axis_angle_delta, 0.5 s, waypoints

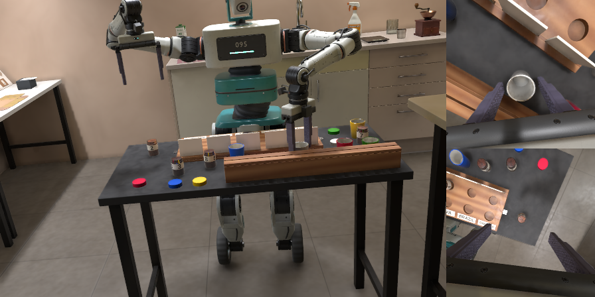R 400 -360 320, 0 0 -100, 28 -96 0, 128. L 527 204 56, 0 0 -100, -73 68 0, 76. Base. Camera 1987 126 642, -92 -12 -36, -9 99 -10

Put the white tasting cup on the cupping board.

right position: 0.0 0.0 0.0
left position: 0.0 0.0 1.0; rotation: -0.72 -0.63 -0.30 0.1; gripper: 5.4
base: 0.0 0.0 0.0
